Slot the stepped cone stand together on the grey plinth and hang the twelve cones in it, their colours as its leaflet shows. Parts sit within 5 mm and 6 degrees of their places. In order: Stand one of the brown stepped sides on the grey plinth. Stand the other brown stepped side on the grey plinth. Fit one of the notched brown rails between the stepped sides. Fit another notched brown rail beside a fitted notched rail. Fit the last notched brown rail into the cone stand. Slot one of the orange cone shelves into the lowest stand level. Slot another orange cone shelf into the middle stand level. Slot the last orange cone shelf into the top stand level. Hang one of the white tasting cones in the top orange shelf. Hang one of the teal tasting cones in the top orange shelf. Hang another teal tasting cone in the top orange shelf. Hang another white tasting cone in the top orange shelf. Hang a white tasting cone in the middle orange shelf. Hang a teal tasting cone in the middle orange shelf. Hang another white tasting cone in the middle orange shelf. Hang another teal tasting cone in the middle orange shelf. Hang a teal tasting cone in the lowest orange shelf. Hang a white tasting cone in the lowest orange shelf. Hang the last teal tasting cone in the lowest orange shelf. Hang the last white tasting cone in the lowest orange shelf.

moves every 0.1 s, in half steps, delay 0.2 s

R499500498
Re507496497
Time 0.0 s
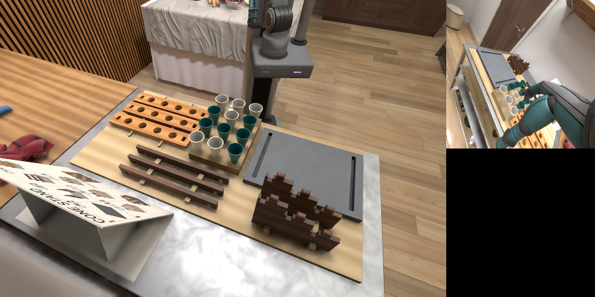C550 R522576464500600500500500400080t513490603i518589604m503590605e547546561

Re519492495
Re528488490
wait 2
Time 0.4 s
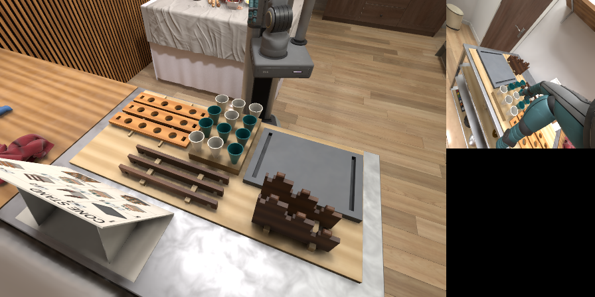C550 R522576464500600500500500400080t513490603i518589604m503590605e549545560

hold
hold
B503501498
B510505491
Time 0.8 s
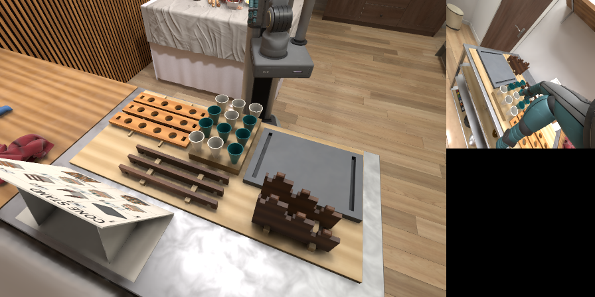C550 R522576464500600500500500400080t513490603i518589604m503590605e551545560

B521510481
B533516471
B543520462
B551523455
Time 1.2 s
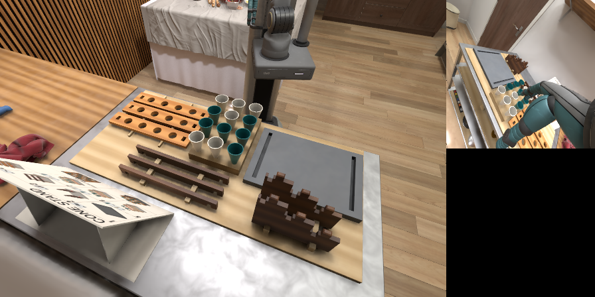C550 R521576459500600500496500400080t513490603i518589604m503590605e555545552

B557525450
B561527447
B563527446
B562526446
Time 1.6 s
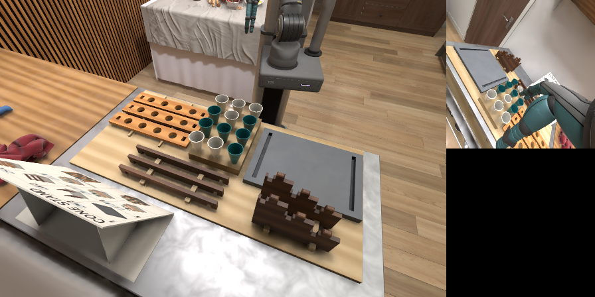C550 R520576442500600500482500402080t513490603i518589604m503590605e565545530

B558525449
B551523455
B543520462
B533515470
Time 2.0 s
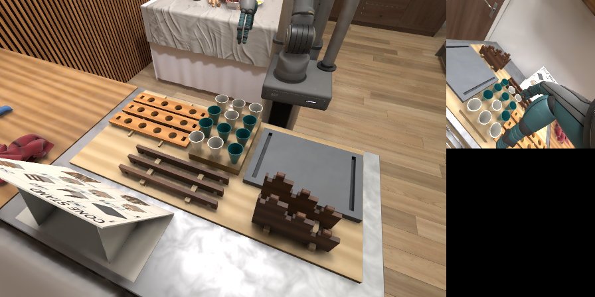C550 R515576424500600500468500405080t513490603i518589604m503590605e573545506

B522510480
B511505491
hold
hold
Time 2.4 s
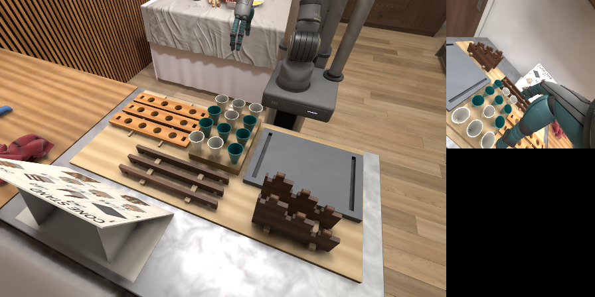C550 R512576417500600500462500408080t513490603i518589604m503590605e575545495

hold
hold
R503484484t500501501i500499501m500498500
R510472469t500507501i500493501m500493500
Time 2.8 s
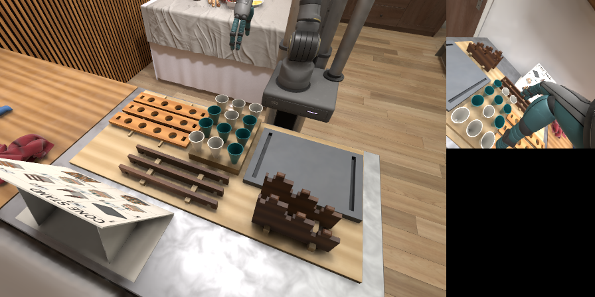C550 R512576418500600500462500407080t513490603i518589604m503590605e575545495

R521488437t500511501i500488501m500488500
R533520411t500515501i500490500m500488500
R539546392t500513500i500494499m500488500
R540556385t500512500i500493499m500488500
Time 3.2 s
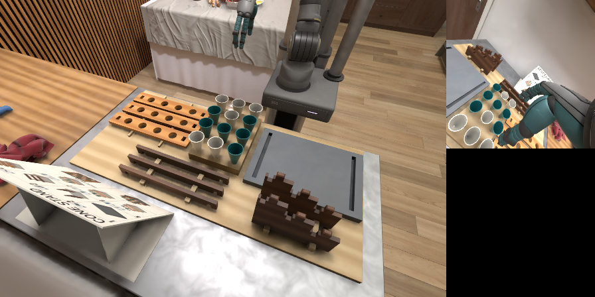C550 R515574409500600500462500408065t513500605i518577606m503579605e574543490

R542556384t500512500i500490500m500488500
R542556384t500506500i500489500m500489500
R543558386t500504500i500490500m500495500
R540558385t500503500i500495500m500496500
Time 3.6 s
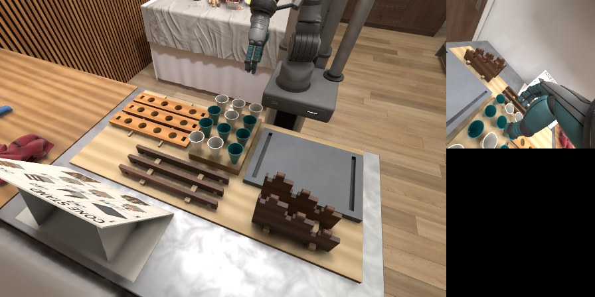C550 R522584389500600501462500408039t513514605i518567606m503565605e572539479

R540558385t500503500i500497500
R542556384t500501500i500497500
R543556386t501508498i500493498m500496499
R540556385t500502500i500500499m500500499
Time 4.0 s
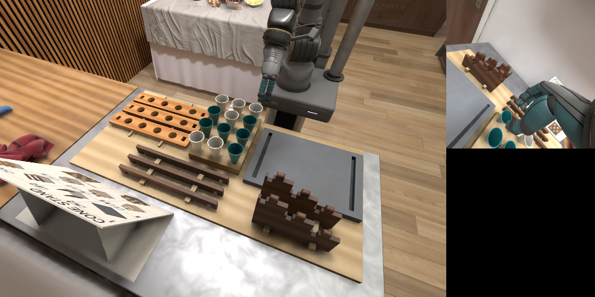C550 R529594369500600501462501408032t513516605i518561606m504561605e571537463

R540556385i500502500m500501500
R540558385
R543556386
R541556387498502501500t500499500
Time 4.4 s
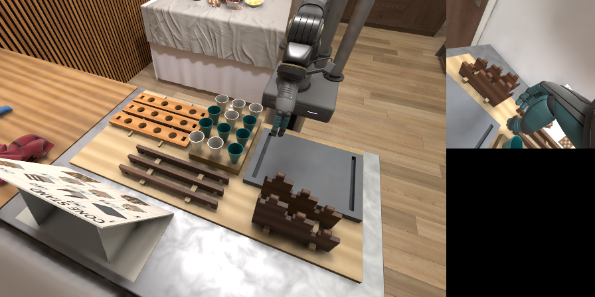C550 R537604349500600501462501408029t513519605i518561605m503561605e571540445

R539554387
R537554394
R529552417
R518546446
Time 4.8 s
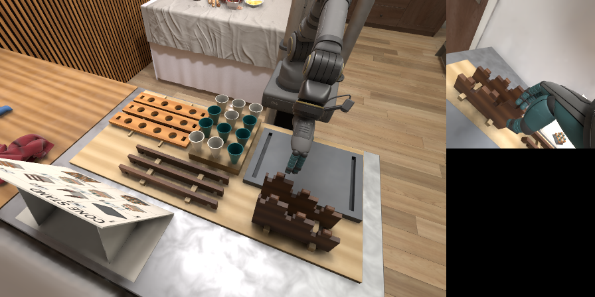C550 R544614329500600501461501408030t513518605i518561605m503561605e572549427

R507530474
hold
hold
hold
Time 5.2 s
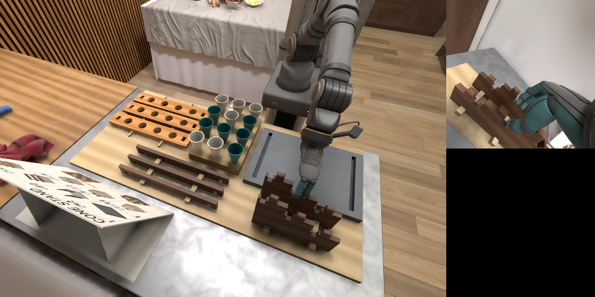C550 R546621322500600500461500408031t513518605i518561605m503561605e573554421

hold
hold
R496498501
hold
R496498501
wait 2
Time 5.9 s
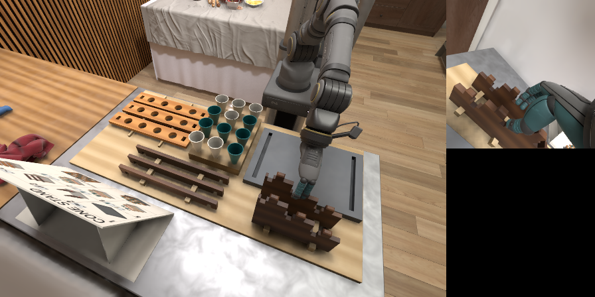C550 R546620322500600500461500408031t513518605i518561605m503561605e573554421

R502518506
R505538509499498498500
R505562509
R501570504
R498568501
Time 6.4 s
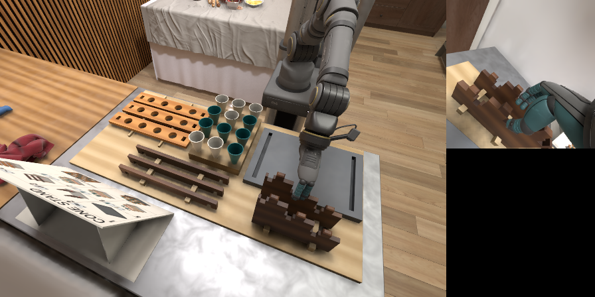C550 R547626323500600500462500408031t513518605i518561605m503561605e573555421

R498554501
R498532501
R500514500
hold
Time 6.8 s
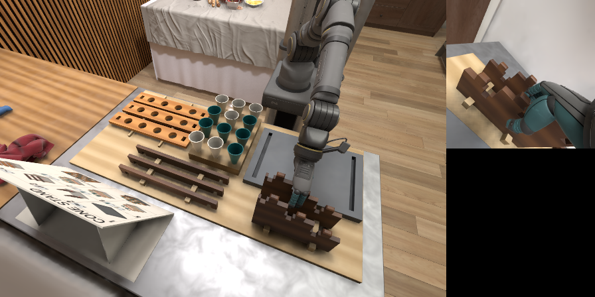C550 R547636323500600500462500408031t513518605i518561605m503561605e572557418

hold
hold
Rt500507500i500494500m500493500
Rt499510501i501495501m500494501
Rt499510500i501495500m500494500
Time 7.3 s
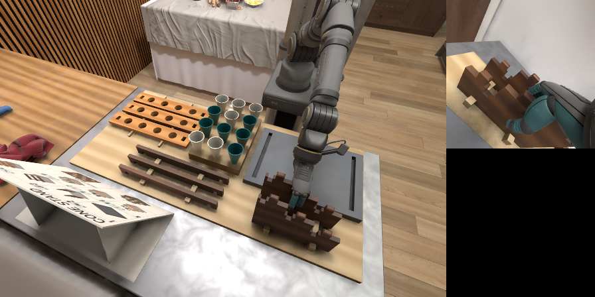C550 R547637323500600500462500408028t513519605i518560605m503560605e572558417

Rt500512499i501494500m500493499
Rt501511498i500493499m500492498
Ri499494499m500492498
Rt502510498i499493499m500492498
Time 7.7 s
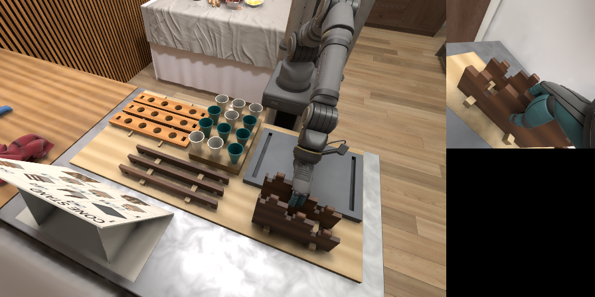C550 R547637323500600500462500408009t512530605i519552606m503552605e573558417

Rt503515496m500492498
Rt503517495i500493499
Rt502517494i499492497
Rt502518494
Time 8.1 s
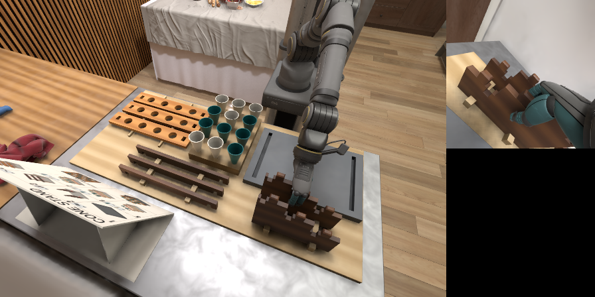C550 R547636323500600500462500407007t513531605i518551606m503551606e572558418

Ri499491497
hold
R498496501
R498474501
R501448502500502500500
R512426508500512500500
R527422515500526500500
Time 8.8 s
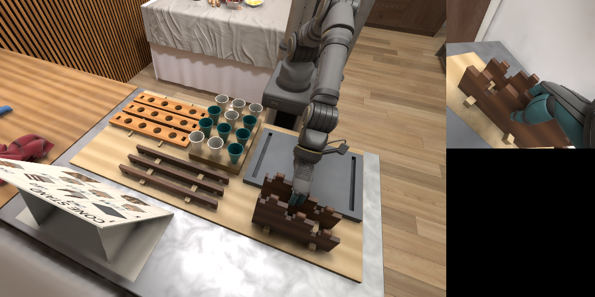C550 R547635323501600500462500407007t512532605i518551606m503551606e573556419

R543444523500538500500
R552470525500544500500
R555490527497546499500
R555498527497546499500
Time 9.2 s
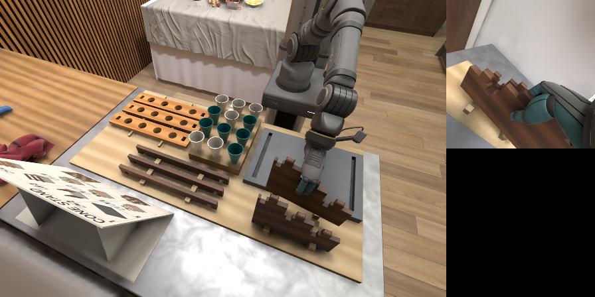C550 R552623326501600500448500415007t513532606i518551606m503551606e581553423

R554500529497546499500
R554500529500548500500
R554498529500548500500e560518507
R555498527500548500500
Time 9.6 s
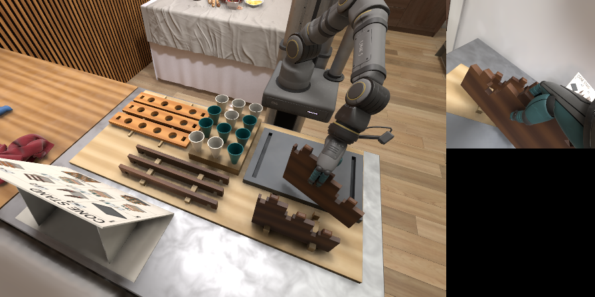C550 R562623330501600498426500432007t513532606i518551606m503551606e592554425

R555498528498546501500
R555500528497546499500
R555500528497546499500
R553500527499548498500
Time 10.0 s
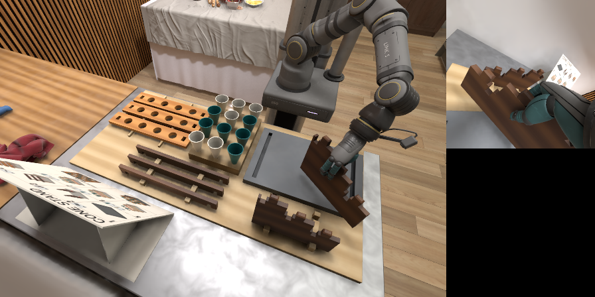C550 R572623335500600497410499456007t513532606i518551606m503551606e601557426

R554498529500546500500
R554498529500546500500
R554498529499546498500
R555500527499548498500
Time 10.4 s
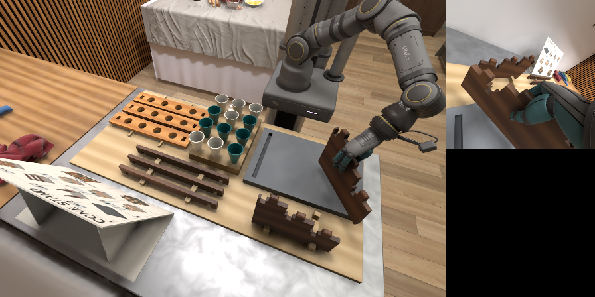C550 R582623340500600496401499483007t513532606i518551606m503551606e607562426

R555500527499546498500
R553500527500546500500
R554500529500546500500
R548504527499544498500
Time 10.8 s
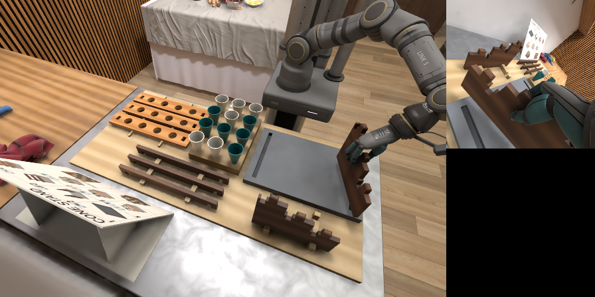C550 R592623345499600496401500512007t513532606i518551606m503551606e610567423

R537518520499534498500
R522530513499522498500
R511526507
hold
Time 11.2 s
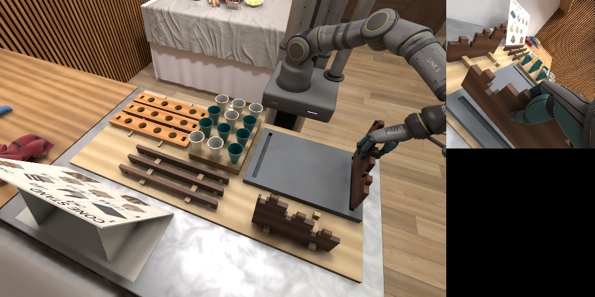C550 R600625349498600495407500536007t513532606i518551606m503551606e612572421

hold
hold
hold
hold
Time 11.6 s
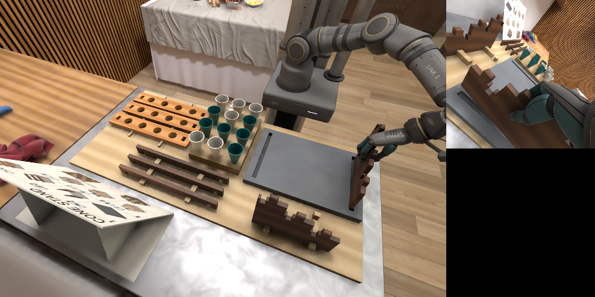C550 R601628349498600495408500538007t513532606i518551606m503551606e612573420

hold
R498498501501494502500
R501498502501490504500
R503498503500488506500
R505498502500488506500
R503504501
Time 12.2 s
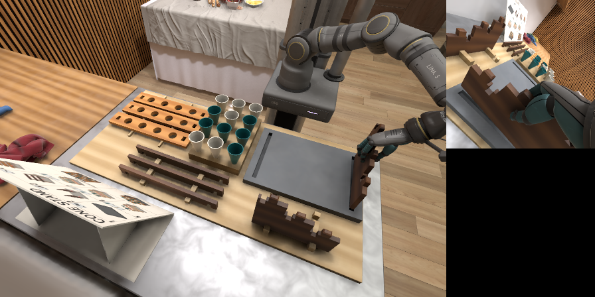C550 R602628349497600496406498534007t513532606i518551606m503551606e613573421

R500512500
R498518501
R499518503
R500514506
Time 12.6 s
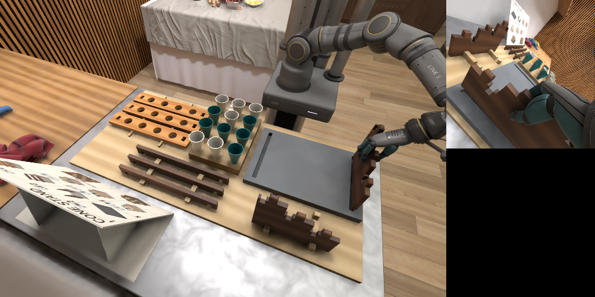C550 R602630349495600496405497531007t513532606i518551606m503551606e614573422

R502508510
R502504512
R502502512502500499500
R500504504506500498500
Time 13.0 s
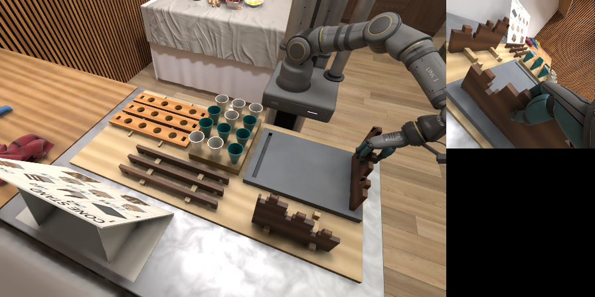C550 R603632351495600496405497531007t513532606i518551606m503551606e615573423

R497508497509500495500
R493512492
R492512490506500498500
R495512493
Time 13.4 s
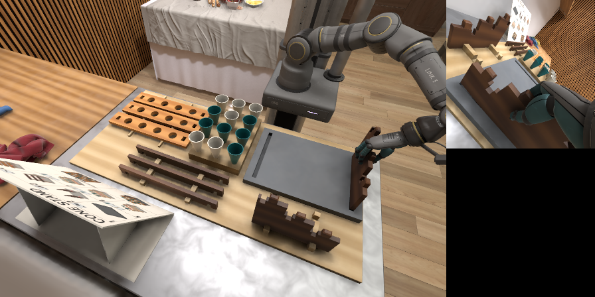C550 R603634351497600499405497531007t513532606i518551606m503551606e614574422

R496512495
hold
R497502499
hold
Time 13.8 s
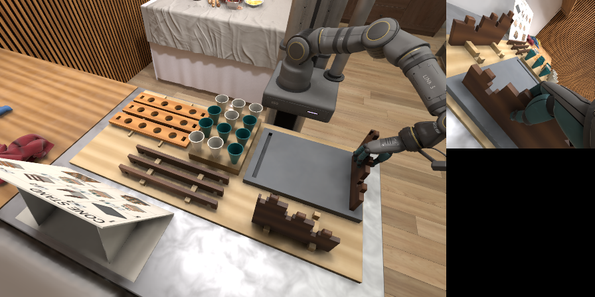C550 R602636350497600501405497530007t513532606i518551606m503551606e613576420

hold
Rt500504498i499493498m500494498
R497498499t500501499i500498499m500498499
Rt501500500i500501500m500501500
Rt500501500i500502500m500503500
R498498501t501500500i500503500m500503500
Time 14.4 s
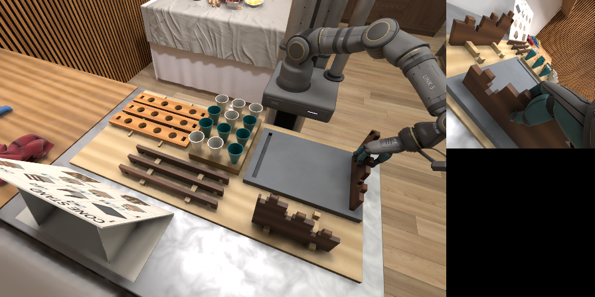C550 R602636350497600501405497530009t513529606i518551606m503550606e613576420

R498492501t500499500i500503500m500503500
R498472501t500494499i500505500m500505500
R497444499t500489499i500508500m501509500
R495410498499496498500t500489499i500508499m501508499
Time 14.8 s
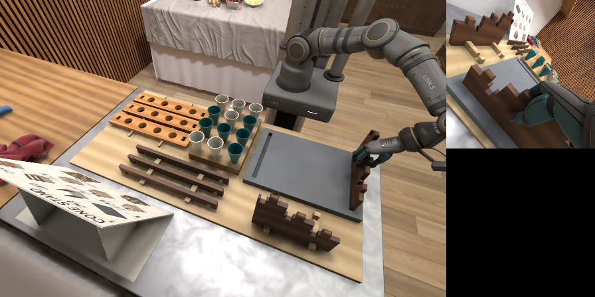C550 R602635350497600501405497530013t513529606i518555606m503554606e613576420

R487392494499492498500i500503499m501504499
R468410482500480500500t499497499
R449444468500468500500
R437478457502458499500
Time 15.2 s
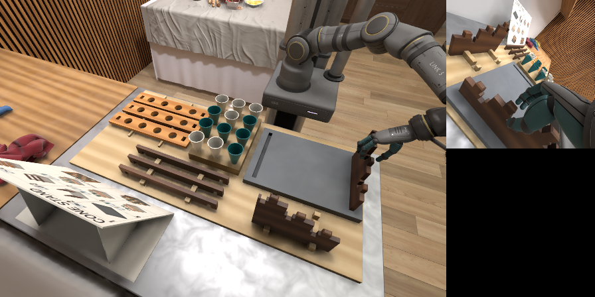C550 R601620349498600500404498527031t513518605i518561605m504561605e610570421

R432494455502454499500
R429500454500452500500
R432502455500452500500
R432502455500452500500
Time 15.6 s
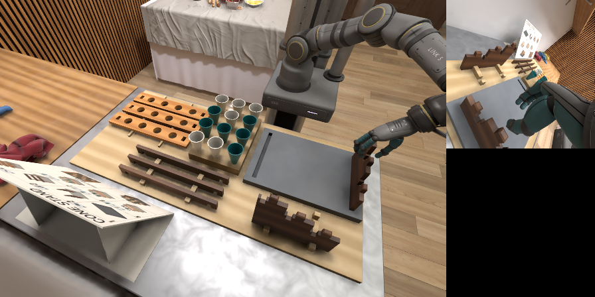C550 R591616342498600501400498503031t512518604i518561605m504561605e606566421

R432502455500454500500
R432500455499454498500
R432500455499454498500
R431500453497454499500
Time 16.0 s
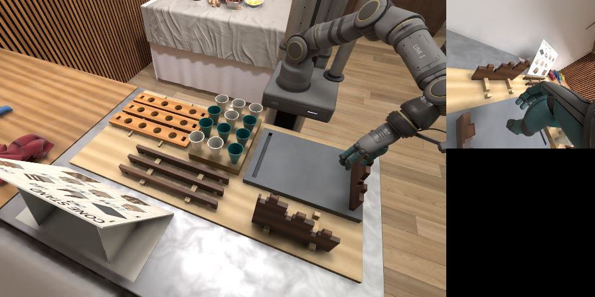C550 R579616334498600501403498475031t512518604i518561605m504561605e601562421

R431502453497454499500
R432502455499454498500
R432502455500454500500
R430500456500454500500
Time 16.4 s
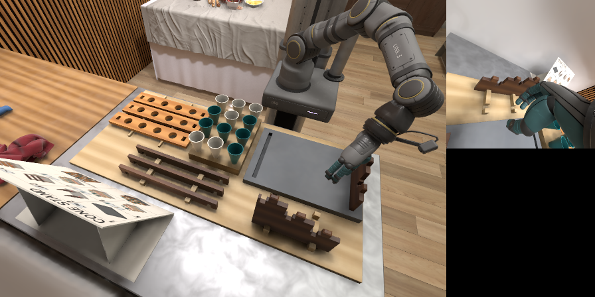C550 R567616326499600500414499449031t512518604i518561605m504561605e594560419

R432500455499454498500
R432502455499452498500
R432502455499452498500
R432502455500454500500
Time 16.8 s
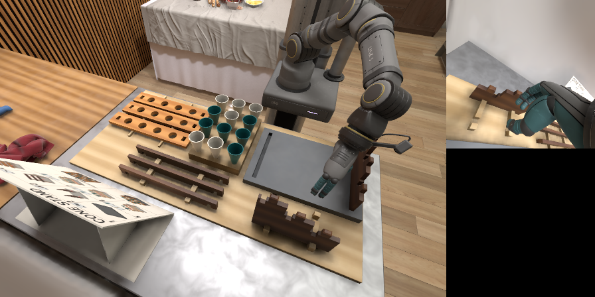C550 R555617318499600500432500427031t512518604i518561605m504561605e583561415

R435504458499456498500
R447512466499466498500
R462520478499476498500
R481518488
